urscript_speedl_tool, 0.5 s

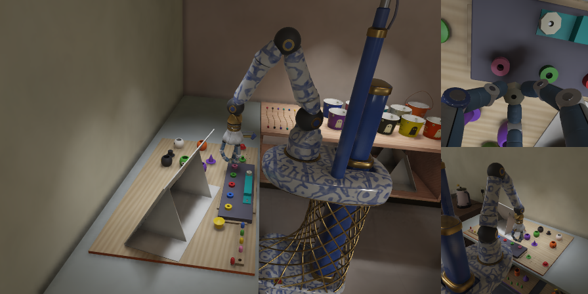R 90 696 1198, 1 100 -1, -45 0 -89, 20, tips 0 -18 146, 15 9 146, -16 9 146. Base. Camera 787, 3 47 88, 100 -6 0

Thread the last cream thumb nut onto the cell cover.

speedl(in_tool([0.078, 0.096, 0.002, 0.00, 0.02, -1.25]), a=5)
rq_move(246)
set_thumb([0.000, 0.000, 0.000])
set_index([0.000, 0.000, 0.000])
set_middle([0.000, 0.000, 0.000])
set_base([0.000, 0.000, 0.000])
